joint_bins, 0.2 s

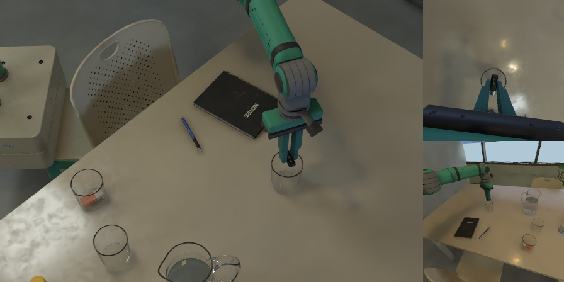R joints 34 83 90 39 -86 -84 -1, 550 -635 130, 1 -2 -100, -95 -32 0, 17. Camera 398 -1505 1396, -2 59 -81, 100 -1 -3

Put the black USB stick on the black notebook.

101 126 129 180 133 125 112 0
